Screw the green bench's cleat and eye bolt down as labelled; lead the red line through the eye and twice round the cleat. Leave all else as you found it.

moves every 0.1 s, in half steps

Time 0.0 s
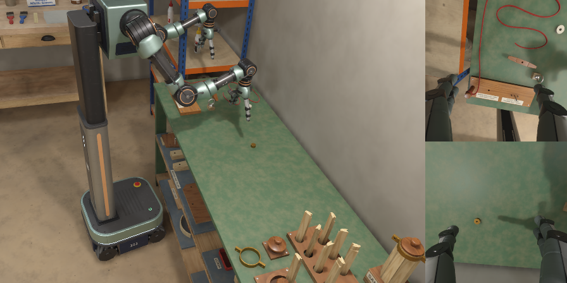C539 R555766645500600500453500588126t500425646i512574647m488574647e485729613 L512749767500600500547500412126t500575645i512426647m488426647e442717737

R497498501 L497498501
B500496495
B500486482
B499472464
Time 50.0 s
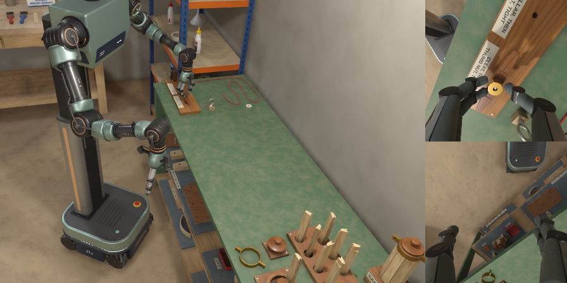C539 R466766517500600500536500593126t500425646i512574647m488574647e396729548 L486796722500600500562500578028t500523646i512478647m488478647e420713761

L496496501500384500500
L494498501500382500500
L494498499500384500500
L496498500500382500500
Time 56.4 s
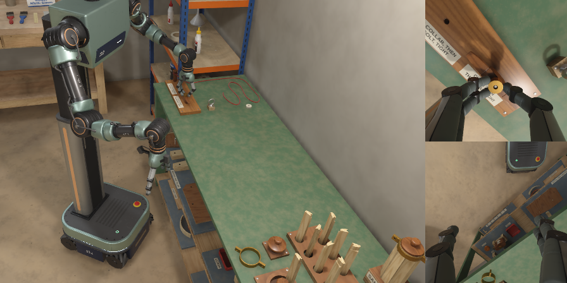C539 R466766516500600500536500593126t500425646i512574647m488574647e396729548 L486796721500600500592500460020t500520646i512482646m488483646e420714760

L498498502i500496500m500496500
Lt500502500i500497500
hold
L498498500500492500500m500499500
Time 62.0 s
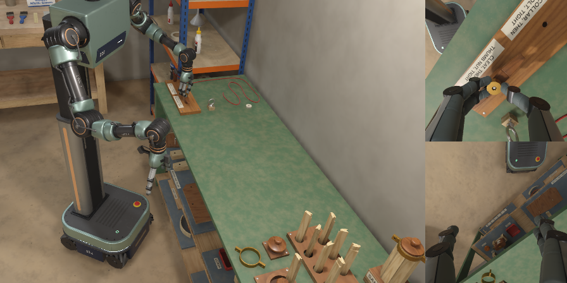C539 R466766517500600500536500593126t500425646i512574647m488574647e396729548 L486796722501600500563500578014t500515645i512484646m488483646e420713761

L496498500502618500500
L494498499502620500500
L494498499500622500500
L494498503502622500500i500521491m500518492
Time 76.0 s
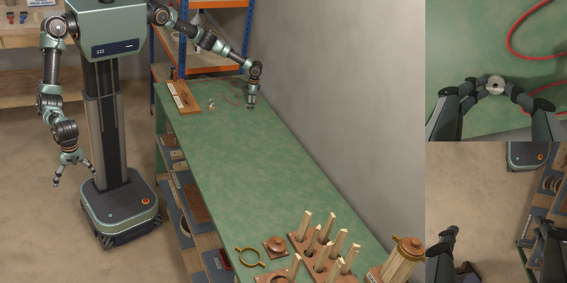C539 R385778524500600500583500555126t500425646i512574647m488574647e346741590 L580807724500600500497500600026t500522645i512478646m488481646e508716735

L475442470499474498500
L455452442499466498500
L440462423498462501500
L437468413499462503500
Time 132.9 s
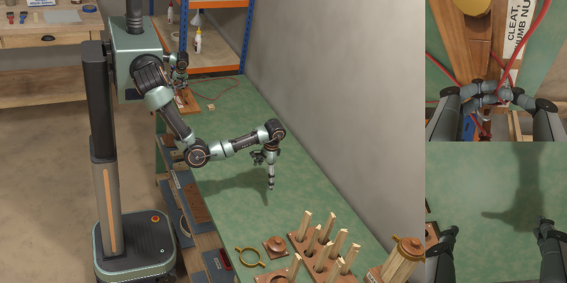C539 R576778545500600500474500596126t500425646i512574647m488574647e501741528 L475802746490595529405500468000t500510630i512495631m488496631e404732712

L567498519
L569498521500506500500
L571496521496516499500
L571494521489538497500
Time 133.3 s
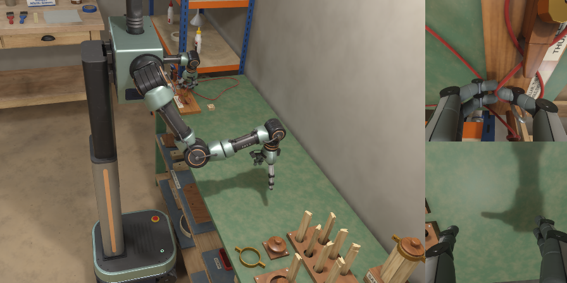C539 R576778545500600500473500596126t500425646i512574647m488574647e501741528 L490802750491596528404499473000t500510630i512495631m488496631e420739708

L570492519483556498500
L556492514483556498500
L540492510487542496500
L518496504494522497500
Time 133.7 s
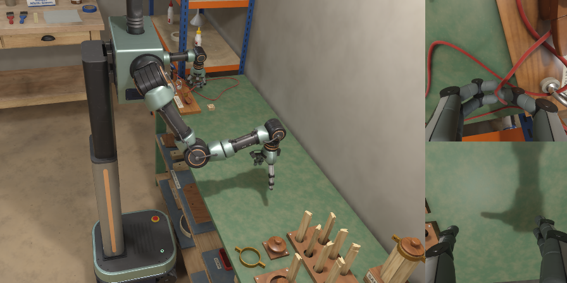C539 R576778545500600500474500596126t500425646i512574647m488574647e501741528 L502801753501598518400500508000t500510630i512495631m488496631e429738709

hold
L499498499
hold
L500496500500502500500
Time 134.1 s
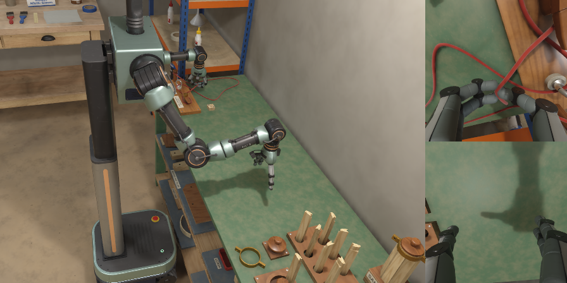C539 R576778544500600500474500596126t500425646i512574647m488574647e500741528 L503801753502598518401500512000t500510630i512495631m488496631e430738710

L510490498500508497500
L523482497500518494500
L538472495500530492500
L551462493500540489500
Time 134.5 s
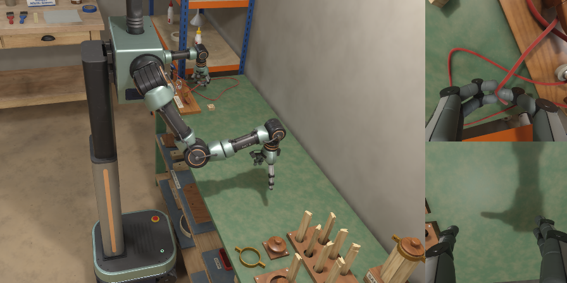C539 R576778544500600500474500596126t500425646i512574647m488574647e501741528 L509797753509598516404504527000t500510630i512495631m488496631e431737710

L565452492500550486500
L575444491501556484500
L576436492502550483500
L569430494502536480500
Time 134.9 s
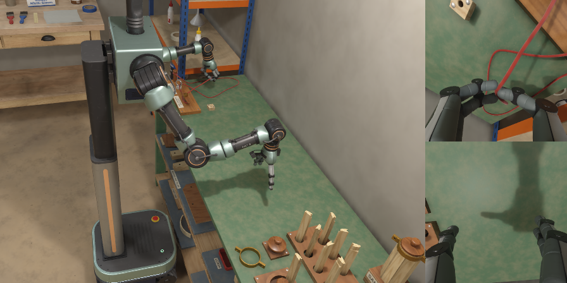C539 R576778545500600500474500596126t500425646i512574647m488574647e501741528 L525785751525596511421514560000t500510630i512495631m488496631e437735711

L561422494504516479500
L549418492504500479500
L535418486499484480500
L522424480494468480500
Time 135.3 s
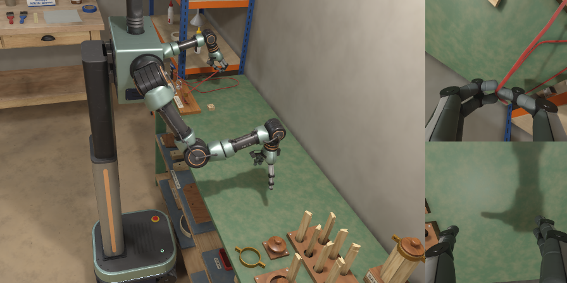C539 R576778545500600500473500596126t500425646i512574647m488574647e500741528 L535769749539591513422525557000t500510630i512495631m488496631e440733713

L498448473481440485500
L478468468467416491500
L464480466460408493500
L458484463459406491500
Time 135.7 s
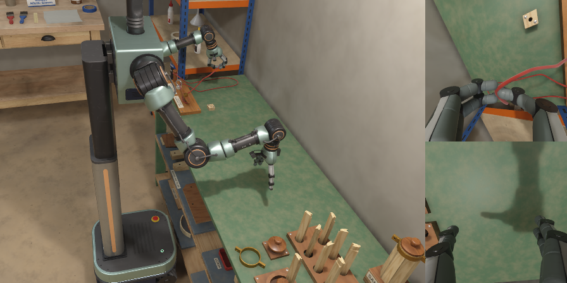C539 R576778544500600500474500596126t500425646i512574647m488574647e500741528 L531763743537592515407538499000t500510630i512495631m488496631e436733715

L456488462460406493500
L459490459460404493500
L463494457460404493500
L468498456459402491500
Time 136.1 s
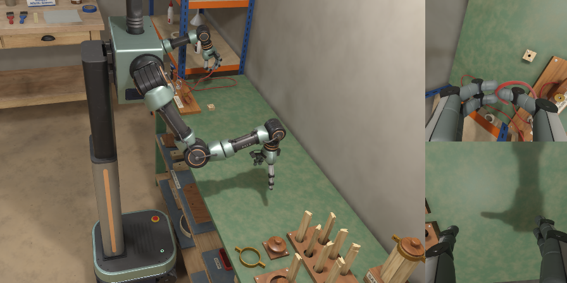C539 R576778544500600500474500596126t500425646i512574647m488574647e501741528 L523761733533594512441530425000t500510630i512495631m488496631e428732716

L472504454462400491500
L476508453464396491500
L480512451464394491500
L484516452466396492500
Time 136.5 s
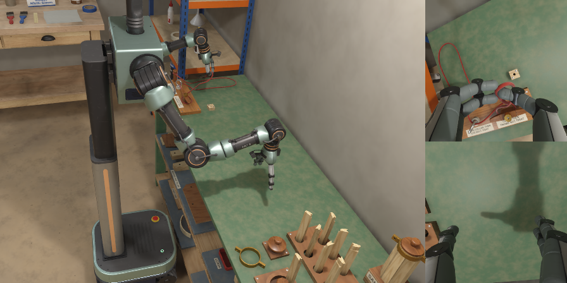C539 R576778545500600500474500596126t500425646i512574647m488574647e501741528 L519764725530595512501512401000t500510630i512495631m488496631e427735713

L487522449466394492500
L489524451466396492500
L489528451466394492500
L489528454467398494500
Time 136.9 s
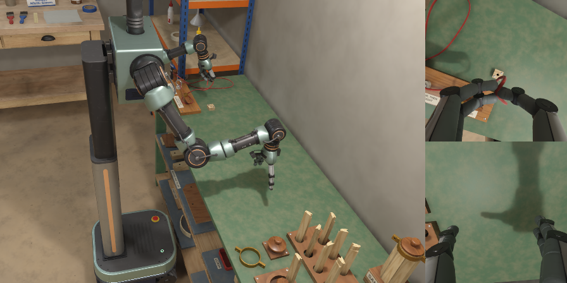C539 R576778544500600500474500596126t500425646i512574647m488574647e501741528 L517769715527596510568488428000t500510630i512495631m488496631e427742704

L487542444476426499500
L487562427486468509500
L482580417493500516500
L479586420496512518500
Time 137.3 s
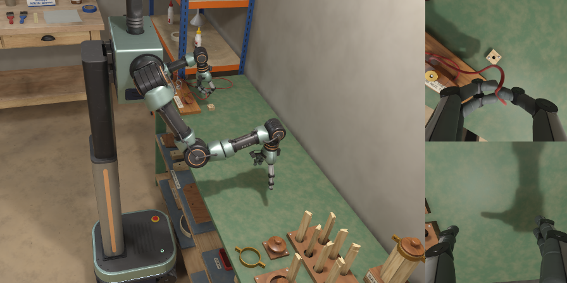C539 R576778544500600500474500596126t500425646i512574647m488574647e501741528 L514783700518598506583488445000t500510630i512495631m488496631e429751686

L465586429499530518500
L447578445502556518500
L425572460502582518500
L412562474499598518500
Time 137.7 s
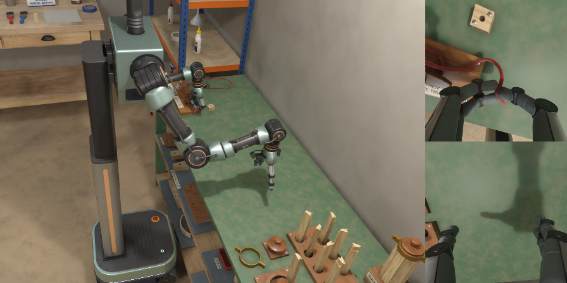C539 R576778544500600500473500596126t500425646i512574647m488574647e501741528 L502800688506600501552498415000t500510630i512495631m488496631e423755671

L405548490500608514500
L407532506502610510500
L414518515502602504500
L428506520499588501500
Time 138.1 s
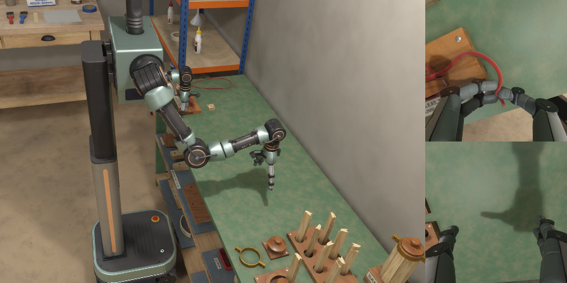C539 R576778544500600500474500596126t500425646i512574647m488574647e501741528 L483806690500600501481501402000t500510630i512495631m488496631e407752674

L445500520499570501500
L459498517500552500500
L475498509500530500500
L489498503500512500500
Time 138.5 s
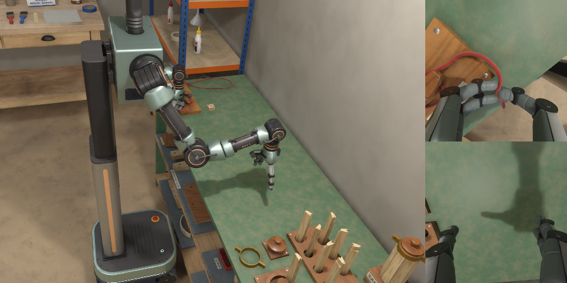C539 R576778545500600500474500596126t500425646i512574647m488574647e501741528 L476806693500600500451500413000t500510630i512495631m488496631e397747683

hold
hold
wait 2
L499500501
hold
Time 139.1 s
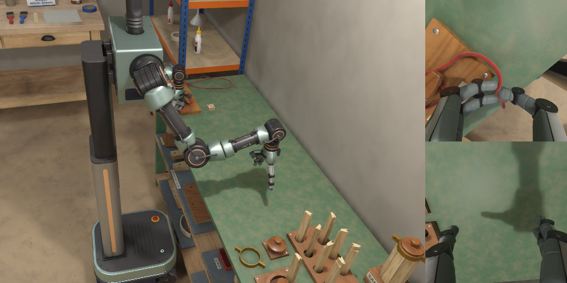C539 R576778544500600500474500596126t500425646i512574647m488574647e501741528 L476806693500600500451500413000t500510630i512495631m488496631e397747683

L499500501
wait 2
L496498502500502500500
L489498514501514501500
L481498532503530503500
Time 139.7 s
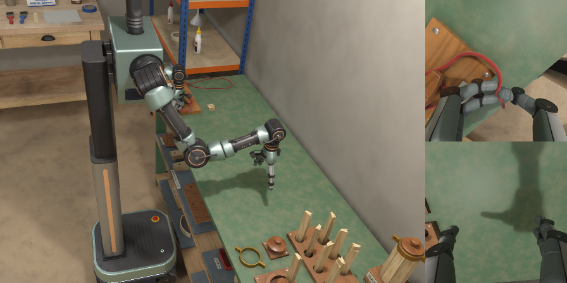C539 R576778544500600500474500596126t500425646i512574647m488574647e501741528 L476806694500600501448500415000t500510630i512495631m488496631e397746685

L473500552506548505500
L465498569507560507500
L457494589512562511500
L453492605517558511500
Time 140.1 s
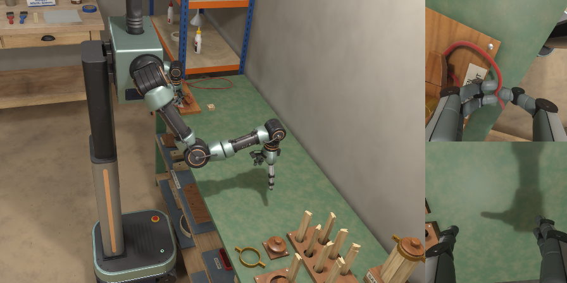C539 R576778544500600500474500596126t500425646i512574647m488574647e501741528 L469806708496600507419501441000t500510630i512495631m488496631e393737700

L455490612522550512500
L458486612523542511500
L470486598521526509500
L484486587517510508500
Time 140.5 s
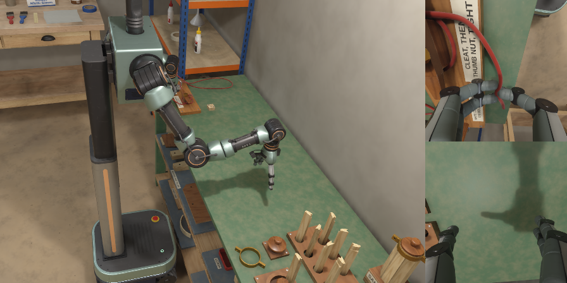C539 R576778545500600500474500596126t500425646i512574647m488574647e501741528 L461804731492597524405500468000t500510630i512495631m488496631e390720716

L512490566511502505500
L535492553507500501500
L552496535
L562496525
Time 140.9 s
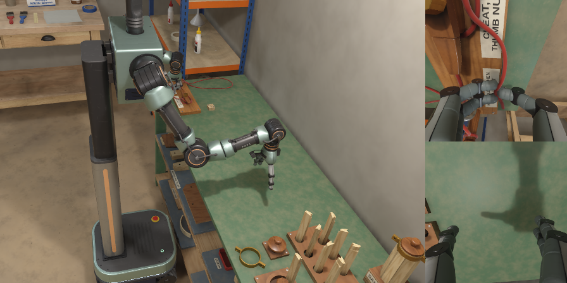C539 R576778545500600500474500596126t500425646i512574647m488574647e501741528 L467802743490595529405500468000t500510630i512495631m488496631e397725716

L564498519
L567498519
L564498519
L564498519500502500500
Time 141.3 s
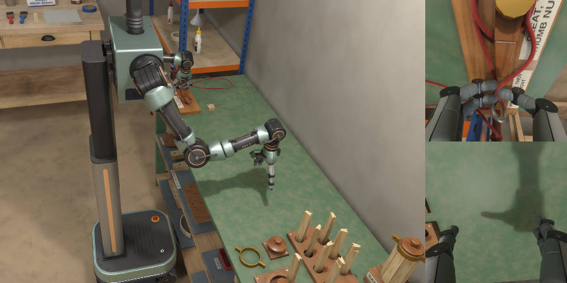C539 R576778545500600500473500596126t500425646i512574647m488574647e501741528 L481802748490595529405500468000t500510630i512495631m488496631e410736710

L567498519496518499500
L568498515489538497500
L571500512480562498500
L572502508476580499500
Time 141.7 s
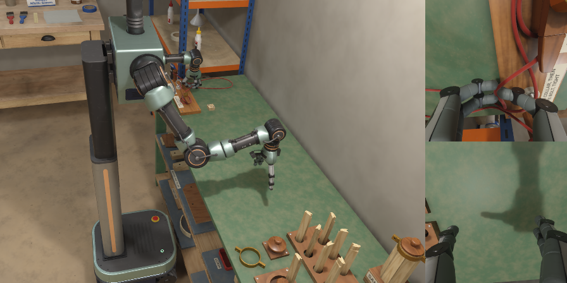C539 R576778544500600500474500596126t500425646i512574647m488574647e501741528 L496803751497597522400499493000t500510630i512495631m488496631e424739709

L575504502484592499500
L576504495494598497500
L573506487501596499500
L574506482506590497500
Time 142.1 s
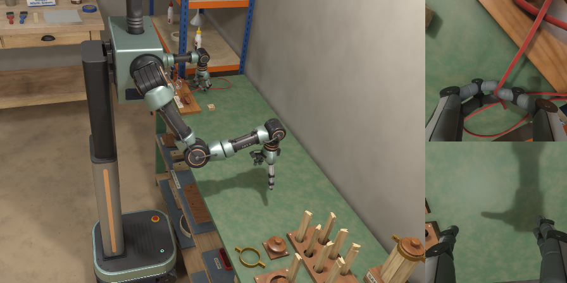C539 R576778545500600500474500596126t500425646i512574647m488574647e501741528 L512804751509599513418500557000t500510630i512495631m488496631e436739707

L573506478507574493500
L573506478507558490500
L571506477507544490500
L573506475507538487500
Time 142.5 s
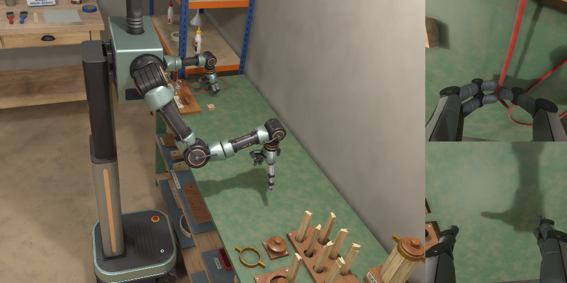C539 R576778544500600500474500596126t500425646i512574647m488574647e501741528 L528806746520597511451501587000t500510630i512495631m488496631e447740702

L573506475507536487500
L570504475507534487500
L567502475505528489500
L559500476504518490500
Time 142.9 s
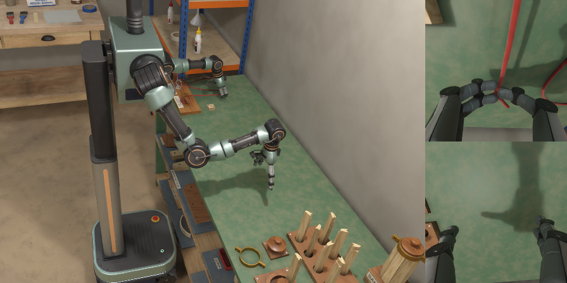C539 R576778544500600500473500596126t500425646i512574647m488574647e500741528 L543808741531595509473500596000t500510630i512495631m488496631e456738698

L555500477503514489500
L553500479503512489500
L553500479503512491500
L550496479501512493500
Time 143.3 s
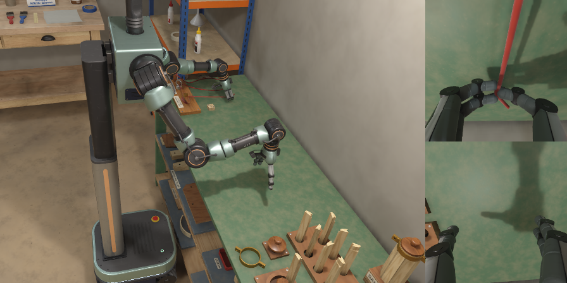C539 R575778544500600500473500596126t500425646i512574647m488574647e501741528 L553808737537593507482500598000t500510630i512495631m488496631e464736695

L522502485500508500500
L490506493499502510500
L469512495498500514500
L463510495498498514500
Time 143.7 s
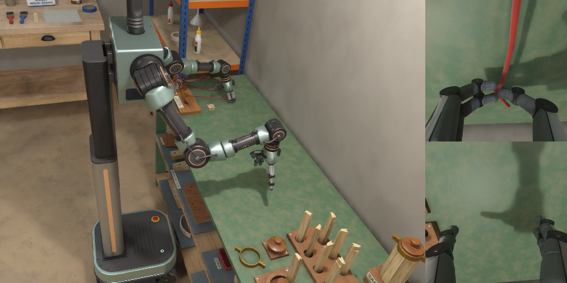C539 R576779544500600500474500596126t500425646i512574647m488574647e501741528 L554810734533594505486500599000t500510630i512495631m488496631e466735694

L467506500498500511500
L476502499499500507500
hold
L493500499500500503500
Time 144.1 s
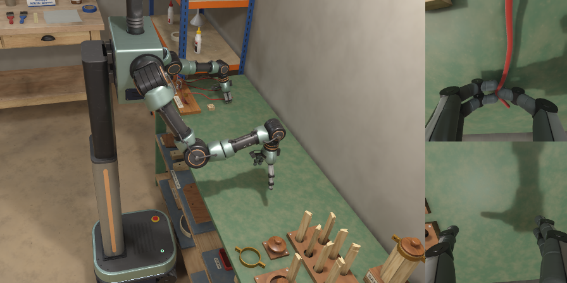C539 R576778544500600500474500596126t500425646i512574647m488574647e500741528 L549812734528596504485500599000t500510630i512495631m488496631e465736695

hold
hold
hold
hold
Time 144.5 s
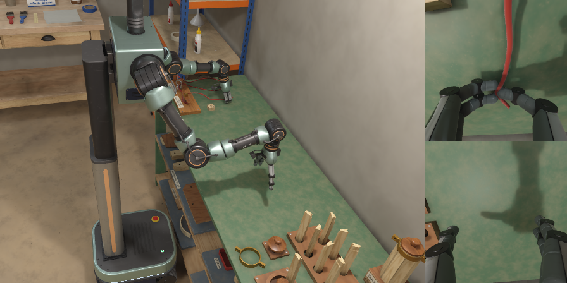C539 R576778544500600500473500596126t500425646i512574647m488574647e500741528 L549812734527596504486500599000t500510630i512495631m488496631e465735695

L496496499
L497496497
L497496497
hold
hold
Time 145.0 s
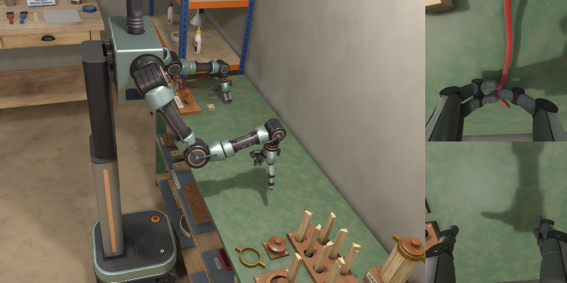C539 R576778544500600500474500596126t500425646i512574647m488574647e500741528 L549811734527596504486500599000t500510630i512495631m488496631e465736695

L497496500
L497494500t500498497i500500498m500500498
Lt500509501i500487500m500486500
L499494499t500518500i500480500m500482499
Lt500519500i500481500m500477499
